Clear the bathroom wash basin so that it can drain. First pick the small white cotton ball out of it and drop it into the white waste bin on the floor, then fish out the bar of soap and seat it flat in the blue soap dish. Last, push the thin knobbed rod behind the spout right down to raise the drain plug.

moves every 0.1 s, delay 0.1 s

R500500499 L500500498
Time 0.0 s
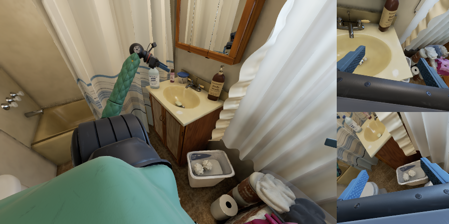C542 R624571296475553581594533508110e647630162 L501570440586550502513482402110e402632368

R500498499 L500498498
R499493498e500494500 L500493499e500493501
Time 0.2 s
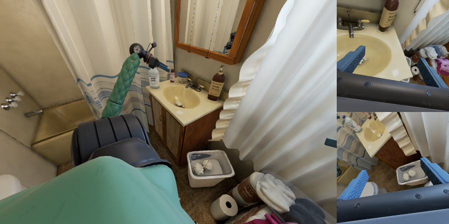C542 R624571296474553581594533508110e647630162 L501570440586550502513482402110e402632368

R499487498e499487499 L499485499e500485500
R500481498e499481500 L499479498e500480500
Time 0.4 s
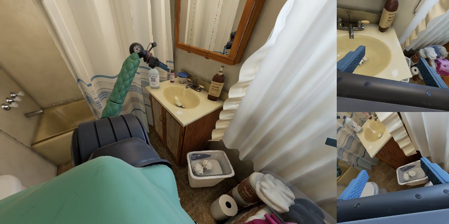C542 R624570295474553581594533508110e647630162 L501570440586550502513482402110e402633368

R500476498e501477502 L500475498e500477502
R500475499e502476503 L500475499e500476503
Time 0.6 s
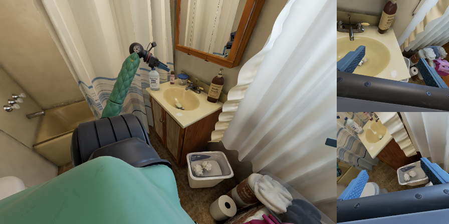C542 R624570295475553581594533508110e647629162 L501569440586550502513482402110e402632368

R500476499e502477502 L500475499e500476502
R499479498e500479501 L499478498e500478501
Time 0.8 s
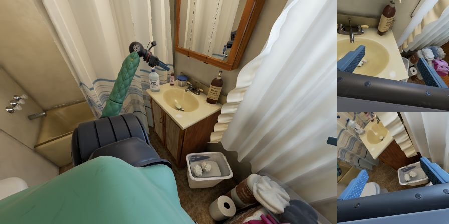C542 R624569296475553581594533508110e647630162 L501568440586550502513482402110e402632368

R499480498e500481500 L499480498e500480500
R500480499e500480501 L500480499e500480500
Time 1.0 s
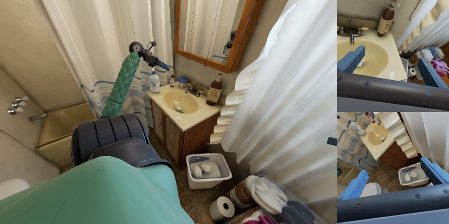C542 R624569295475553581594533508110e647630163 L501568440586550502513482402110e402632369

R500480499e499480500 L500480499e501479500
R500480498e499480500 L500479498e500479500
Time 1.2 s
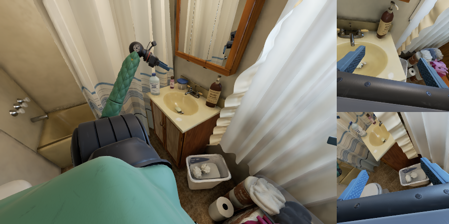C542 R624569296475553581594533508110e647630163 L501568440586550502513482402110e402632369

R499480498e499480500 L500479498e500479500
R499480498e500480500 L499479498e500479501
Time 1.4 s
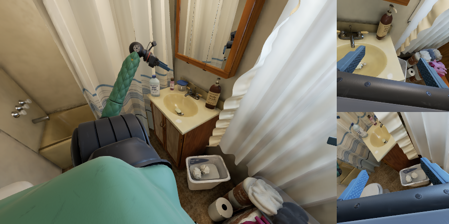C542 R624569295475553581594533508110e647630163 L501568440586550502513482402110e402632368

R500479499e500479501 L499479499e500479501
R500484499e498482499 L500483498e500481499
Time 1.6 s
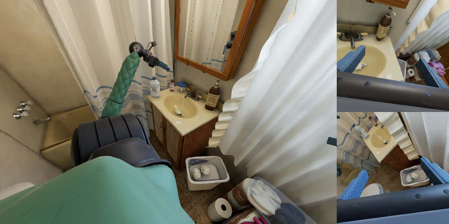C542 R624569295475553581594533508110e647630162 L501568440586550502513482402110e402632368

R500490498e496487497 L500489498e500486497
hold
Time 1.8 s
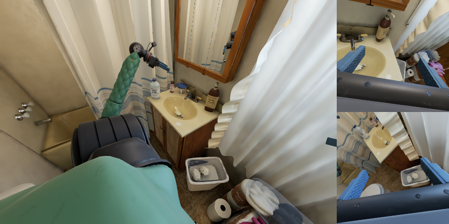C542 R624570296475553581594533508110e647630162 L501570440586550502513482402110e402632368

hold
hold
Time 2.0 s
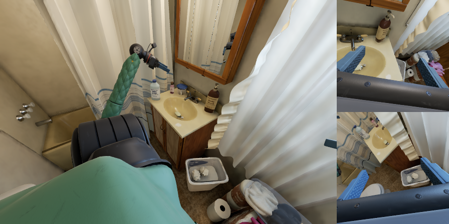C541 R624572295475553581594533508110e646630161 L501571440586550502513482402110e402632367

hold
R499499498
